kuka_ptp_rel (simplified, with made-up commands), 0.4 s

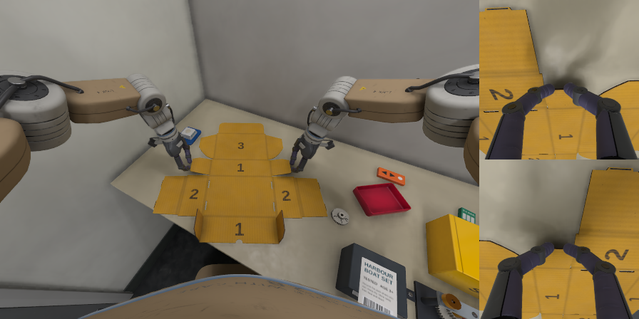R joints 93 15 -123 62 -53 22 -36, 492 -202 39, 0 16 -99, -100 2 0, 12, tips 0 -15 146, 0 14 147. L joints 91 13 -118 55 -58 22 -43, 499 195 39, 0 -17 -99, 100 -2 0, 12, tips 0 15 146, 0 -14 146. Torso joints 515. Base. Head 0 52. Camera 98 0 578, 62 0 -79, 0 -100 0

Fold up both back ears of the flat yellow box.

R: PTP_REL {A1 3.44, A2 -2.56, A3 2.40, A4 1.42, A5 -3.50, A6 0.83, A7 3.26}
R: GRIP(12.7)
R: SET_thumb({thumb_x 0.0, thumb_y 0.0, thumb_z 1.1})
L: PTP_REL {A1 3.46, A2 -2.45, A3 2.13, A4 1.59, A5 -3.49, A6 0.52, A7 3.09}
L: GRIP(13.1)
